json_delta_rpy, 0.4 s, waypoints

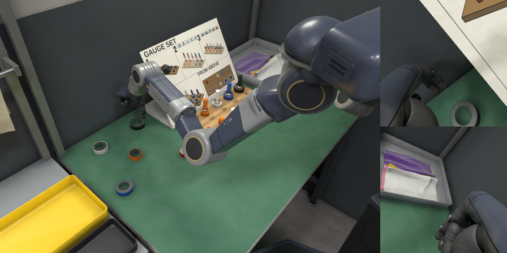R 451 -298 1092, 9 0 -100, 100 -4 9, 0, tips 21 44 80, 17 48 124, 6 43 74, -10 40 66, -22 39 60. L 597 470 918, 1 0 -100, -92 -40 -1, 74, tips 15 -2 125, 24 -91 125, 6 -91 125, -10 -40 66, -22 -39 60. Base. Camera -311 602 1602, 71 -27 -65, -36 -93 0

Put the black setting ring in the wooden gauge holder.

{"right": {"position": {"x": -0.7, "y": -0.2, "z": 0.3}, "thumb": {"thumb_x": 0.1, "thumb_y": 0.0, "thumb_z": 0.6}, "index": {"index_x": -0.1, "index_y": 0.0, "index_z": 0.0}, "middle": {"middle_x": 0.0, "middle_y": 0.0, "middle_z": -0.1}, "ring": {"ring_x": -0.1, "ring_y": 0.2, "ring_z": 0.2}, "little": {"little_x": -0.7, "little_y": -0.2, "little_z": 0.6}}, "left": {"position": {"x": 0.7, "y": -1.0, "z": -56.6}, "rotation": {"roll": 0.3, "pitch": -0.4, "yaw": 0.0}, "thumb": {"thumb_x": 0.0, "thumb_y": -0.1, "thumb_z": 0.0}, "index": {"index_x": 0.0, "index_y": -0.2, "index_z": 0.0}, "middle": {"middle_x": 0.0, "middle_y": -0.1, "middle_z": 0.0}, "ring": {"ring_x": 0.0, "ring_y": 0.1, "ring_z": 0.0}, "little": {"little_x": 0.3, "little_y": 0.0, "little_z": 0.0}}, "base": {"forward": 0.0, "left": -0.2, "turn_left": 0.0}}
